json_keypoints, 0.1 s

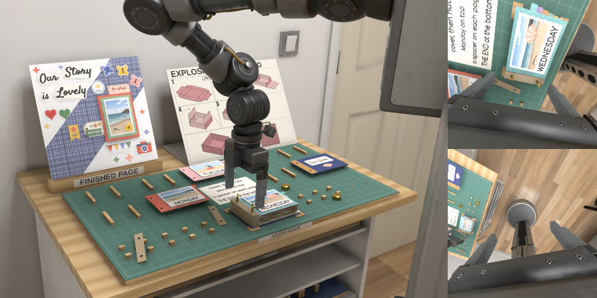R 305 -86 1318, 0 0 -100, 0 -100 0, 110. L 196 446 922, 0 0 -100, -63 -78 0, 110. Base. Camera -842 189 1448, 89 27 -37, 30 -95 3
{"right": {"points": [304.7, -86.1, 1438.1, 304.7, -21.2, 1318.0, 304.7, -151.2, 1318.2]}, "left": {"points": [196.0, 446.1, 1041.5, 155.2, 395.0, 921.8, 236.7, 496.0, 921.3]}, "base": [0.0, 0.0, 0.000]}

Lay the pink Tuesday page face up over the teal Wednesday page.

{"right": {"points": [304.7, -86.2, 1438.1, 304.7, -21.3, 1318.0, 304.7, -151.3, 1318.1]}, "left": {"points": [217.7, 467.1, 1056.2, 176.4, 416.2, 936.5, 258.8, 516.8, 935.9]}, "base": [-0.2, 0.0, 0.000]}
